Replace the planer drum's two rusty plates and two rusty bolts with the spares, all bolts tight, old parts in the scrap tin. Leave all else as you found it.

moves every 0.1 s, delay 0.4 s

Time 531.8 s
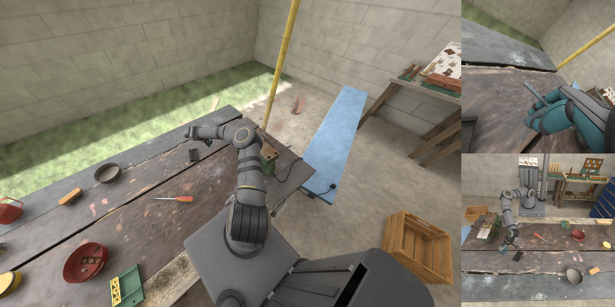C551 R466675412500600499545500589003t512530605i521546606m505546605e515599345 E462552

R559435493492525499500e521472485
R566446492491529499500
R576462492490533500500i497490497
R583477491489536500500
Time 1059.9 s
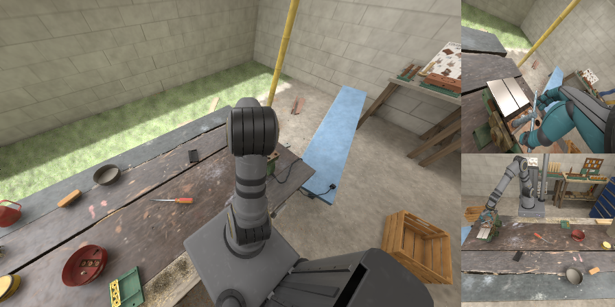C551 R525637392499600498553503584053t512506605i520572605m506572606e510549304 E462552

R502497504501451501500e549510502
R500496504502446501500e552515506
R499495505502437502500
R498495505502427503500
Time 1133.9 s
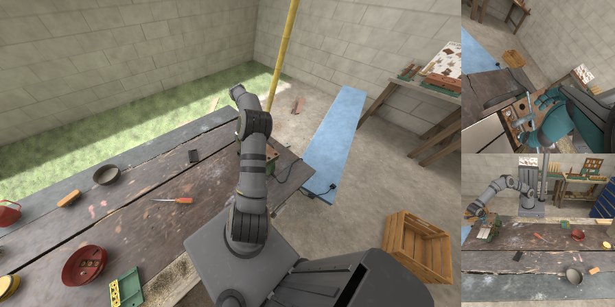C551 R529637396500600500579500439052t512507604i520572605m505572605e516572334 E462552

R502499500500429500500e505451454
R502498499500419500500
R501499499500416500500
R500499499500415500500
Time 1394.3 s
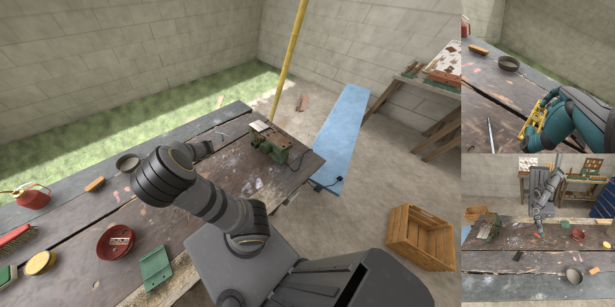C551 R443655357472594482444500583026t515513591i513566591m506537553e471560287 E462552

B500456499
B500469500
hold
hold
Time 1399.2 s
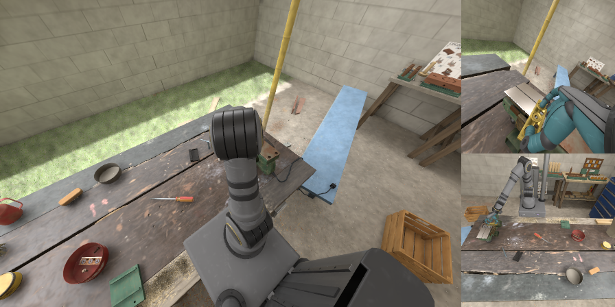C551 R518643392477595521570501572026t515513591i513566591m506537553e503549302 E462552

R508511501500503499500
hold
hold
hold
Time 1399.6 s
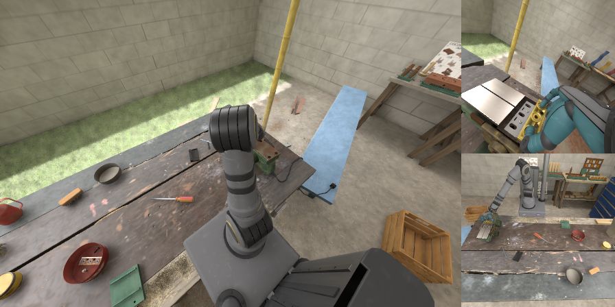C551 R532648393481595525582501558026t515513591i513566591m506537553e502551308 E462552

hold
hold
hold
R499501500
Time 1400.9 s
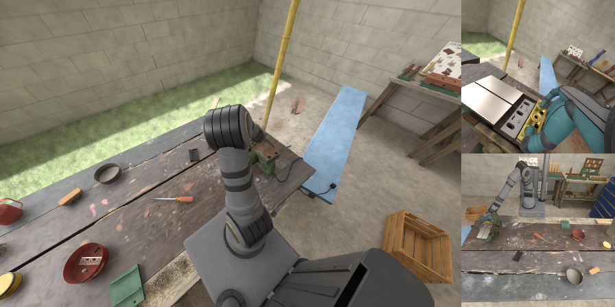C551 R534650393483595525583500556026t515513591i513566591m506537553e499553311 E462552

R496500507
R492500513
R489501519
R489503519
R491508515
R495511508
R498510503
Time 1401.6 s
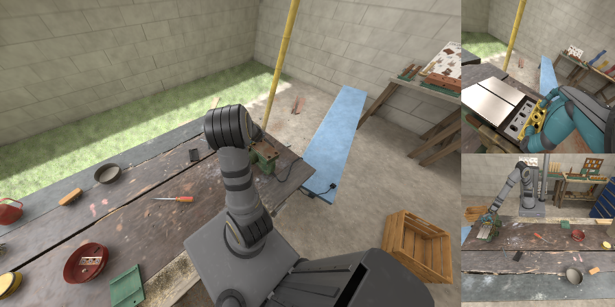C551 R532651395483595525583500556026t515513591i513566591m506537553e499554312 E462552

R500508499
R501505498
hold
R501502500
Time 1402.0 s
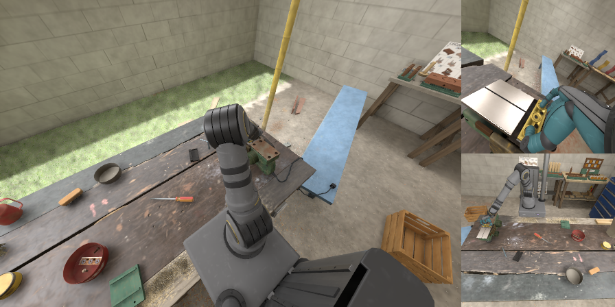C551 R530653399483595525583501556026t515513591i513566591m506537553e498556315 E462552

R500502501
hold
R499501501
R499501502
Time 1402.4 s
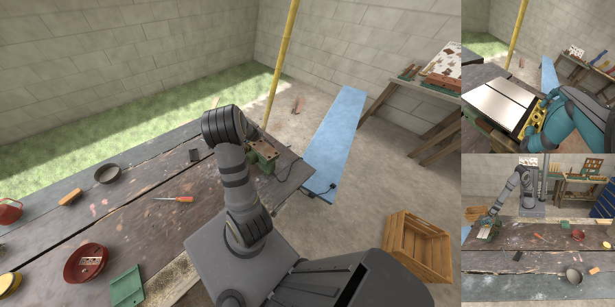C551 R530654399482595525583500556026t515513591i513566591m506537553e496557317 E462552

hold
hold
R500501501
R501501500
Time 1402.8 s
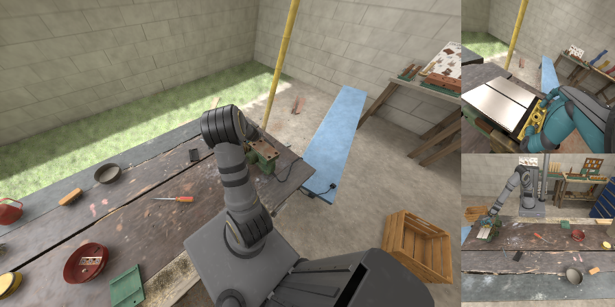C551 R530655399483595525583500556026t515513591i513566591m506537553e496558317 E462552

hold
R501501499
R501501499
hold
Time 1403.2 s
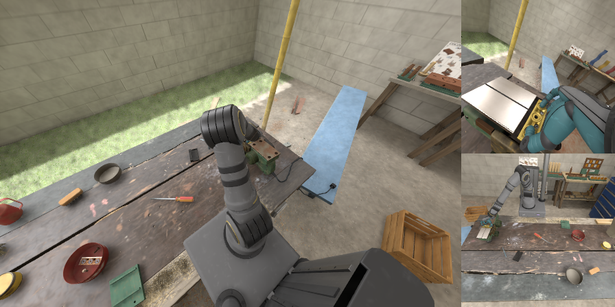C551 R530655399483595525583500556026t515513591i513566591m506537553e496558317 E462552

hold
R500502500
hold
R499501501
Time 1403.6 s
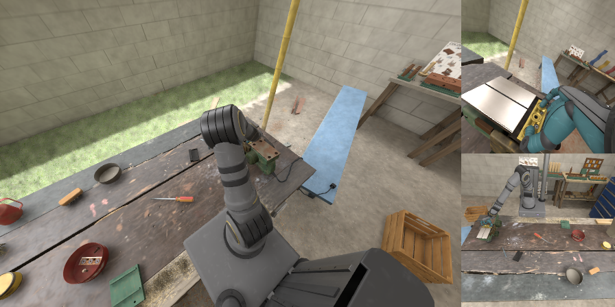C551 R530655399483595525583500556026t515513591i514566591m506537553e496558317 E462552

hold
hold
hold
hold
hold
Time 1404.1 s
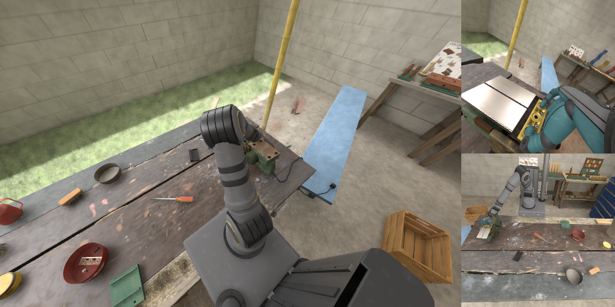C551 R530655399483595525583500556026t515513591i513566591m506537553e496558317 E462552

R499501501493500496500
R499501502486500491500t501505499i500496500
R499501502480500488500t500502500i500499500
R498501502477500486500t500499500i500501500
R498501502476500486500t499499500
R498501502476500485500
R498501502476500485500
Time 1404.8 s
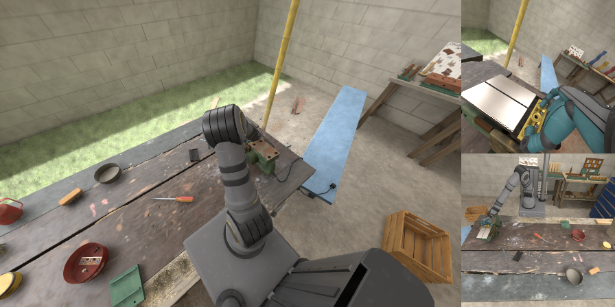C551 R530655399486597521583500556026t515513591i514566591m506537553e497558318 E462552

R498501501477500486500
R499501501483500489500t499499500i499502501
R499500501
R499498500495500497500
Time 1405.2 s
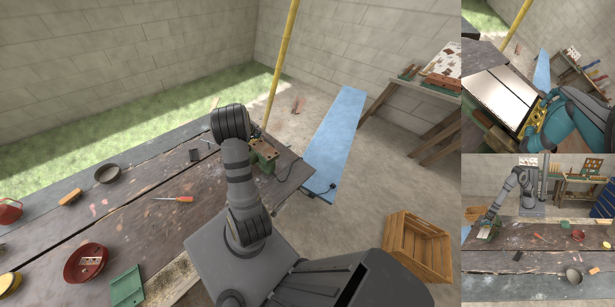C551 R530655399501600498583501556027t515512591i514566591m506537553e500560322 E462552

R499496500
R500493501i500502501
R499489501m500500501
R499486502i500499500m500499505
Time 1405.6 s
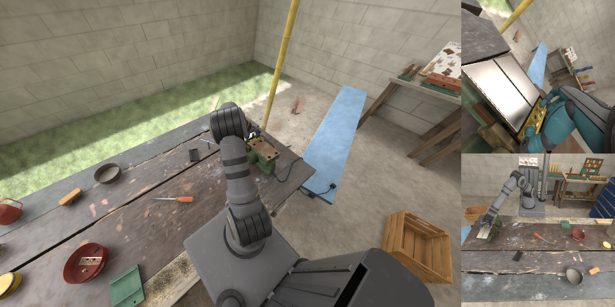C551 R530655399513597479583501556027t514512591i513567591m506537553e499565327 E462552

R499485502t499500500m500500505
R499489502m500500505
Rm500500505
hold
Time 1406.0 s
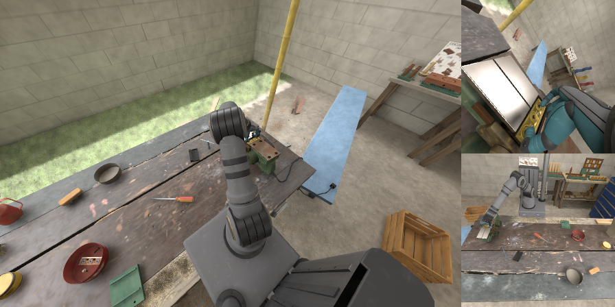C551 R530654399514596477583501556029t514511591i513569592m506537553e499565327 E462552

hold
R500499500
hold
hold
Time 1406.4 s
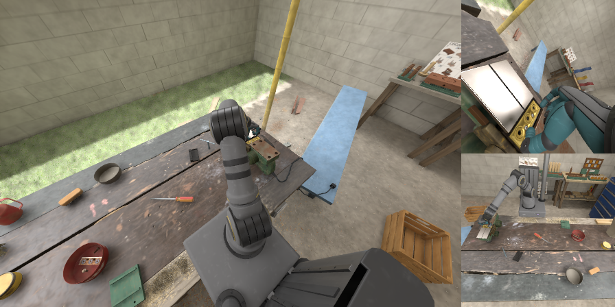C551 R530650399514596477583501556028t513512591i513567592m506537559e499564326 E462552

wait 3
R491490496502503501500t501506500i501494500
R480481490504506502500t501511500i501489500
R460475481507512504500t501512500i501488500
R445478473510517505500i501495500
R435496469512519506500i500496500e485487476
R434518469513519505500t500498500i500499499
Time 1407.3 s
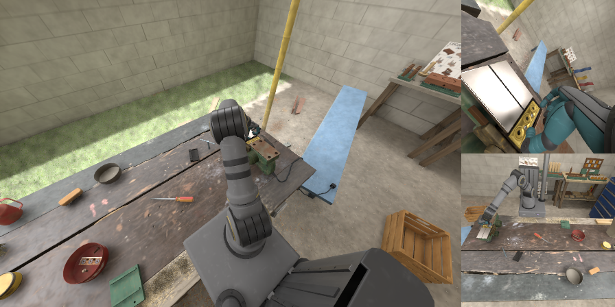C551 R529649399514596477583501555027t513512591i513566592m506537562e499564325 E462552

R443545472511516504500t499494499i501494498m500500499
R454564476509513503500t500498500i500499500m500500501
R464575479507510502500t500499499
R471576481506508502500t500504499i500499500m500500499
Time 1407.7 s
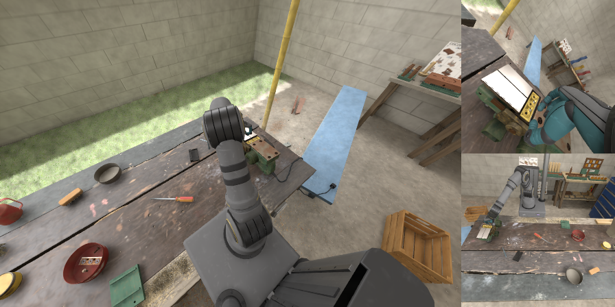C551 R515643393507599485590500543010t514524591i514557592m506537562e496558318 E462552

R477565484505506502500t500503500i500501500m499500500
R483552487t500501500i500498499
R489533492502503501500t500503499i500497499m500500499
Rt501500500i500500501m500500501
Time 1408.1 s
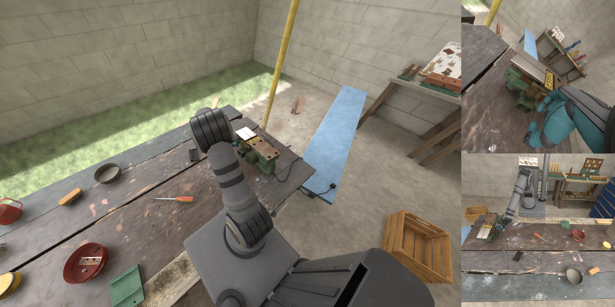C551 R500659385502600495596500529012t514521590i515554591m506536562e488562318 E462552

Rt500502500i500498500m501500500
Rt500500501i499502501m500500501
Ri500502500
Ri500502500
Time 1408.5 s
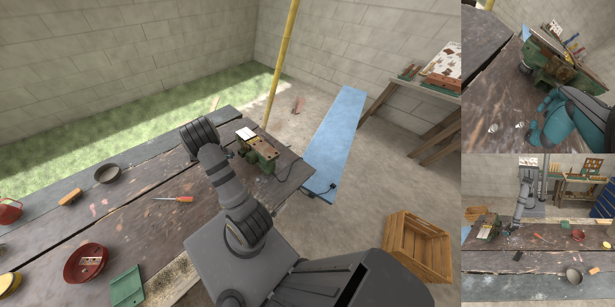C551 R494677381500600499597500524008t514523590i515553591m505536562e480571322 E462552

hold
hold
hold
hold
R500507501
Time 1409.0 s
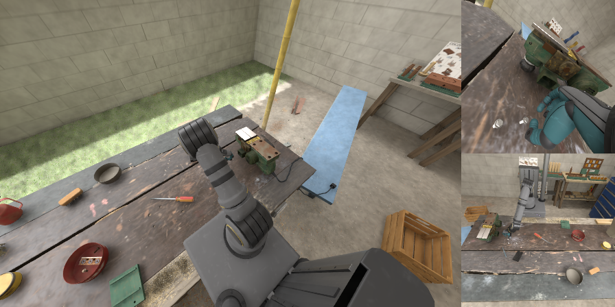C551 R493678380500600500597500523008t514525591i515554591m505536562e479572322 E462552

R500515502
R500520503
R500520502
R500514501
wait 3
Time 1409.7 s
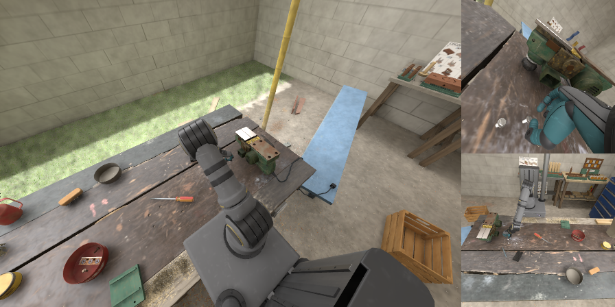C551 R493682381500600500597500523008t514525591i515554591m505536562e478574324 E462552

hold
hold
hold
hold
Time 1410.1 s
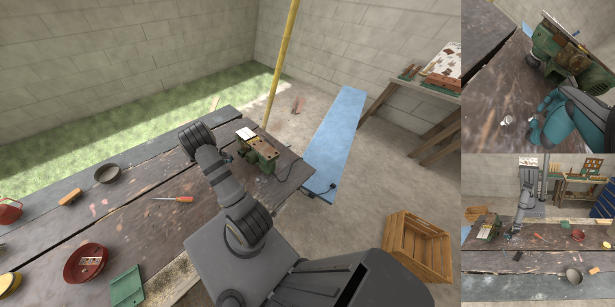C551 R493685381500600500597500523008t514525591i515554591m505536562e477577325 E462552

hold
R500500500t500503500i500497500
Rt500505500i500495500
hold
Ri500495500
Ri500495500
R501500500t500497500i500499500
Rt500500499i500498499m500500499
Rt501501498m500500497
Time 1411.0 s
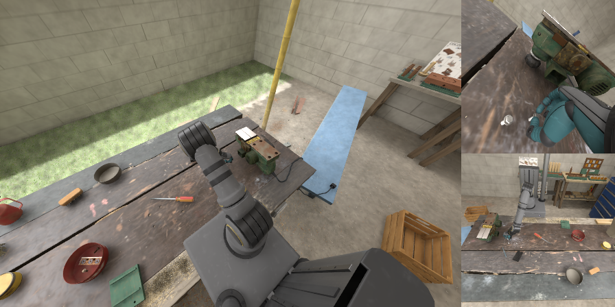C551 R493685381500600500597500523002t514529591i515550592m505536562e477577325 E462552

Rt501503499i501496499
Rm500500497
Rm500500497
Rt500503499
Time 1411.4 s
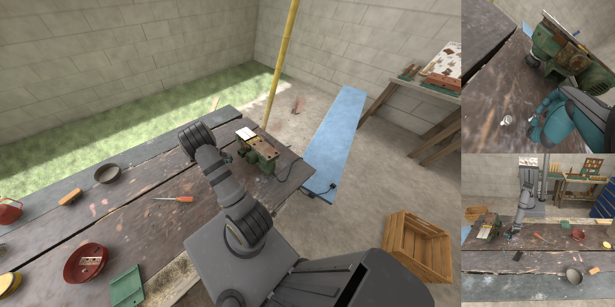C551 R493685381500600500597500523002t514527590i515548592m505536562e477577325 E462552

hold
hold
R501489501
R502479501500499500500
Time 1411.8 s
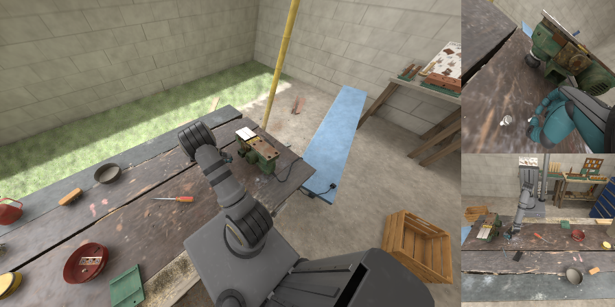C551 R493685381500600500597500523002t515527591i516547592m505537558e477577325 E462552

R503473502501496501500e511479491
R504475502501493501500
R506478503501489502500
R507479504502486503500
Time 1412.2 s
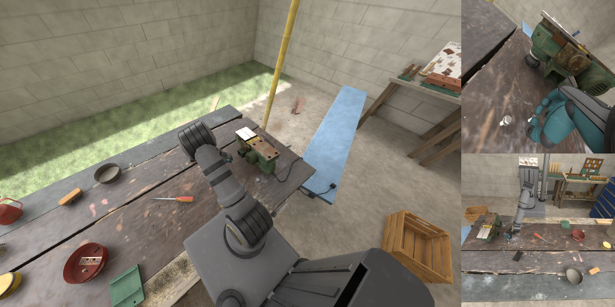C551 R493684381500600500597500523002t515527591i516547592m505536557e477576325 E462552

R509478504502484503500
R510477504502483504500
R511477505502483504500
R511477506503483504500
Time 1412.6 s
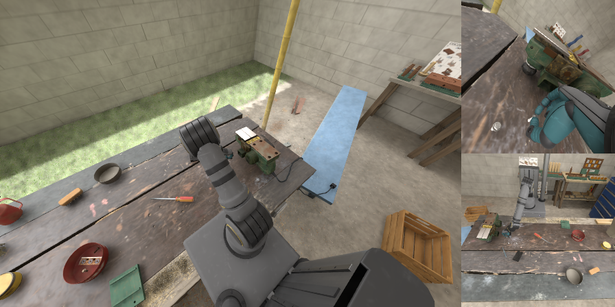C551 R494676382499600501595501530002t515527591i516547592m505536557e480570322 E462552

R511477506503482504500
R511477506503482504500
R511477505503482504500
R511477506503482504500
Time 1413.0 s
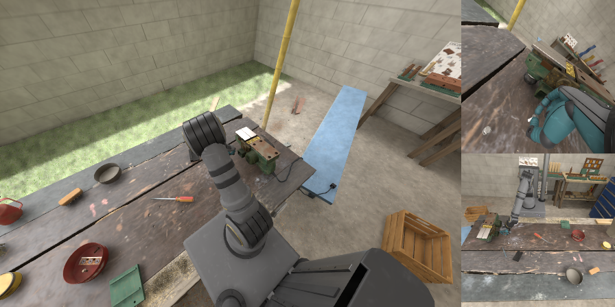C551 R497670383494600502589504546002t515527591i516547592m505536557e485563318 E462552

R511476506503482504500
R511476506502483504500
R511476506502482504500
R511477506502482504500
